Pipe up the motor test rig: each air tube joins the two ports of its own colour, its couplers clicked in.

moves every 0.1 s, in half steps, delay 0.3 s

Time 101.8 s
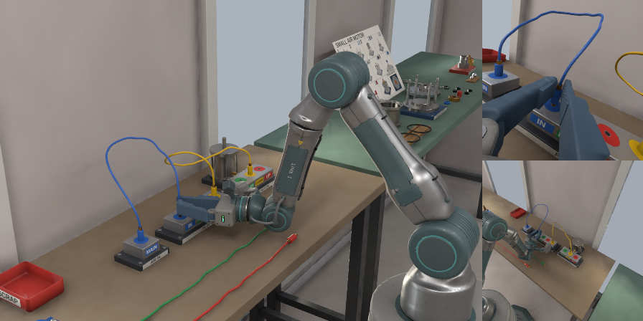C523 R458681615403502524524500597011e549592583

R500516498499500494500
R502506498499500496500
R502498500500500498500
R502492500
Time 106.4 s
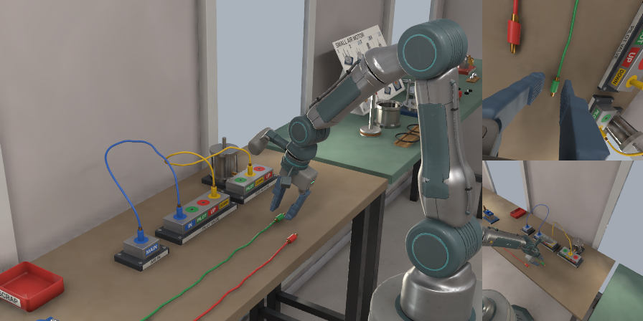C523 R521692626472594521423465553032e591570563

R497522505502500500500
R497520505
R496516501
R498510500500500500494
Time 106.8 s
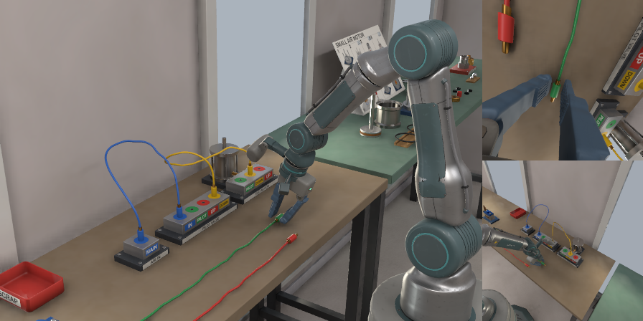C523 R520698627473594521423465553021e587571567

R498512500
R498512500500502502490
hold
R498506500502500502494
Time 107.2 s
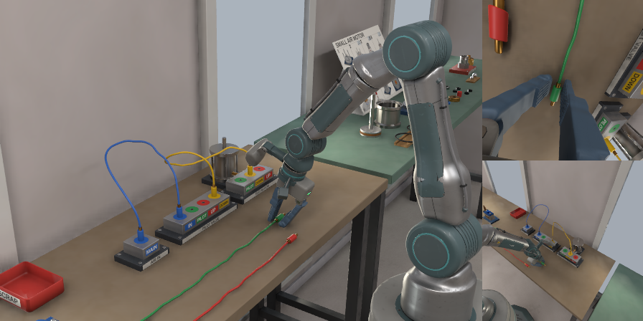C523 R520700628473594521422466553020e585572568

hold
R498506500500500500500
hold
hold
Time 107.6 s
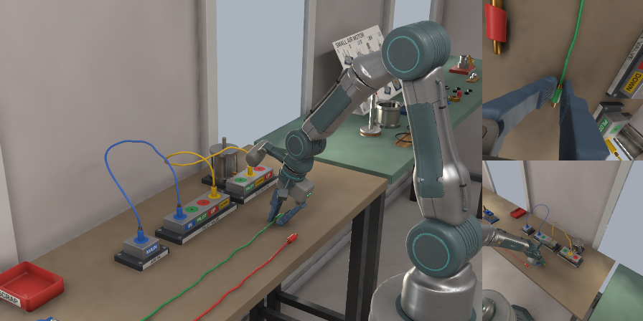C523 R520701628473594522423465553011e585572568

hold
R498488500503500504500
R498470502503502508500
R499444506496514517500
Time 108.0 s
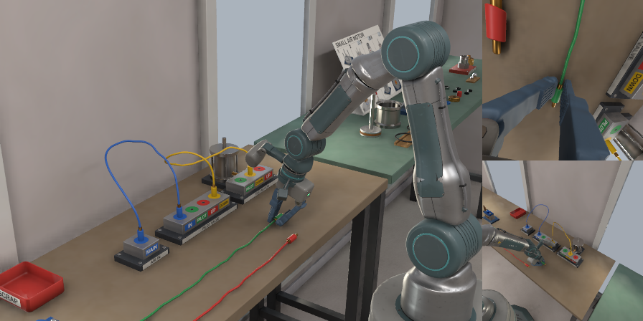C523 R520701628473594522423466553011e585572568

R500430512485526522505
R496442515481526523500
R497472508
hold
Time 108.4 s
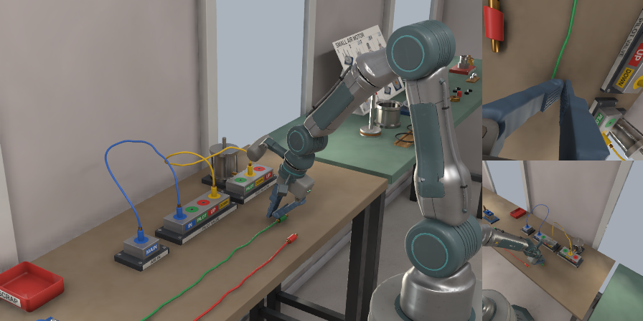C523 R519694629468592523429461558002e591570564

R500498498500500500500
hold
hold
R503484494504498499529
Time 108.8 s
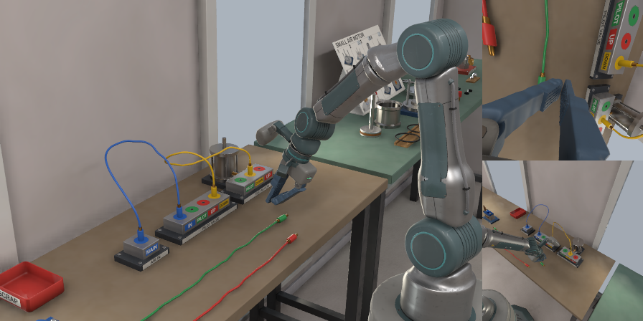C523 R518689631462591519438460567003e592570564

R507474489510496497500
R513476480515492490500
R517494475514492484500
R515516476509492481500
R511532480504494483500
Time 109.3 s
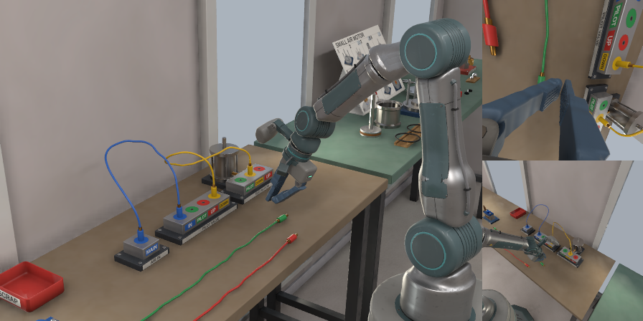C523 R519686630463590522436458565021e595569560

R506534487498496488500
R505524493
R504510497498500498500
hold
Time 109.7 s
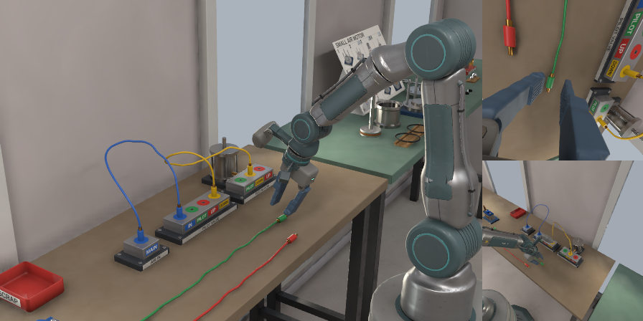C523 R522690625473593525428463559032e593570560

hold
R500512502500502500489
R501526504
R501530504500502500500
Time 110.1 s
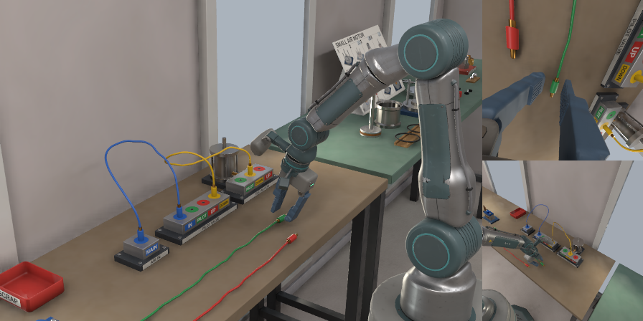C523 R522692625474594524427465559032e592570561

R501524504500502500500
R499520504
R495520505
R496516503
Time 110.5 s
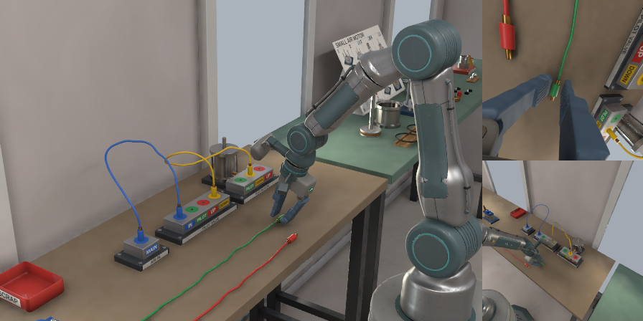C523 R522697626475594524428465560021e588571565

R498512500500500500496
hold
R498514502502502500494
hold
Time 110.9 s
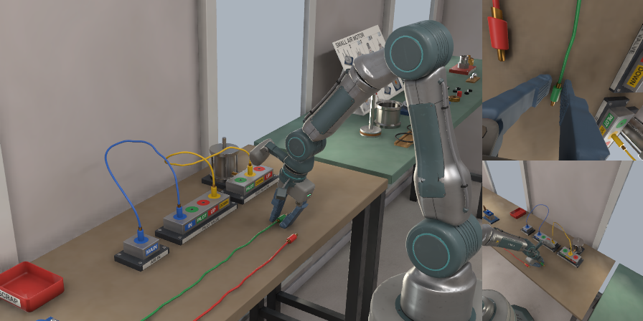C523 R521700627475594524428466560020e586572567

hold
R498508500500500502496
hold
hold
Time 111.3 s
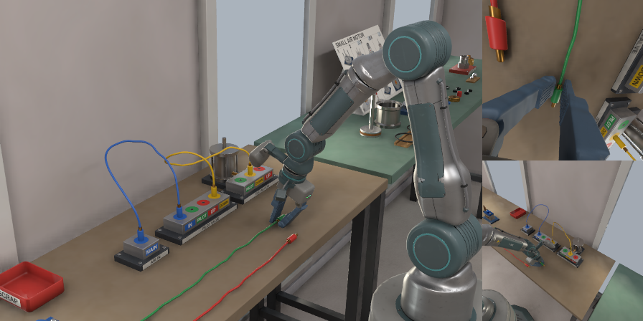C523 R521701627476594524428466561014e585572567

hold
R498506500502500500494
hold
hold
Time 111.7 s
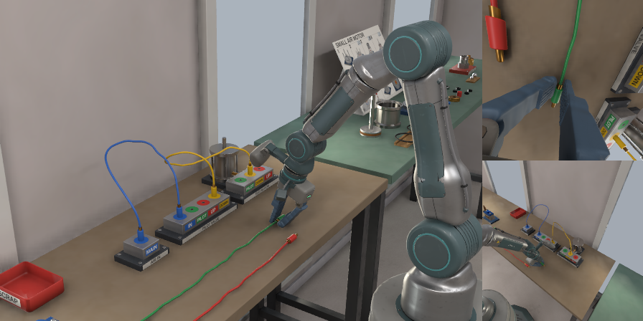C523 R521701627475594524428465561012e585572567

hold
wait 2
R498490500502502502500
R496470503503504506500
R497452506496512513500
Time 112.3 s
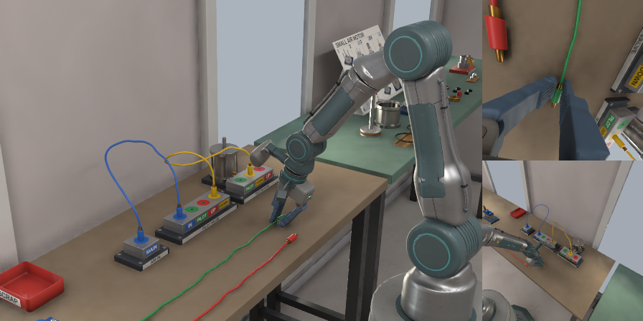C523 R521701627475594524428465560012e586572567

R496430517487524520500
R497430523472534528500
R492442527460538534497
R486456532455536541500
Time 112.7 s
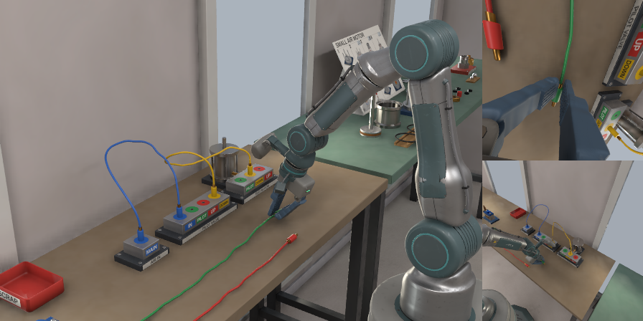C523 R520692629470592524437462568009e591570563

R483462535458534544500
R483466537461532550500
R481468539463532554500
R482472541465532555500
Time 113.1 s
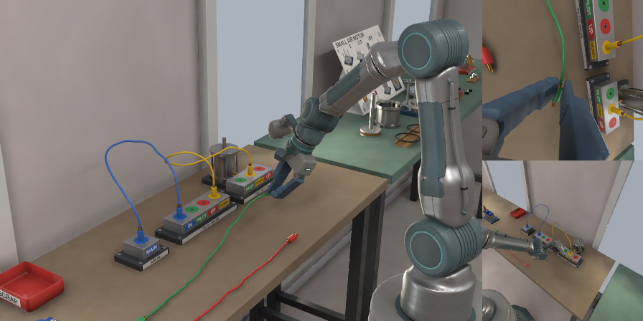C523 R518683635450586508466473590008e593571568

R480472543472534558500
R478474545478536560500
R479476549482538561500
R477478556490540558500
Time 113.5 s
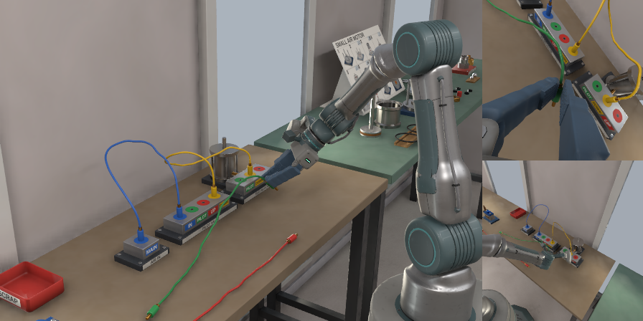C523 R514678644423564503495489599008e593573577

R476480560498544557500
R470486563505546550500
R469492565512546543500
R462500560516540530500
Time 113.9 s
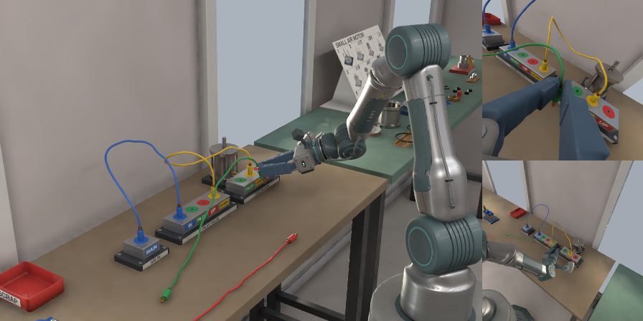C523 R509673655407530523524501597008e590578589

R459504550515530520500
R460502534510514513500
R472500518505504507500
R487496506
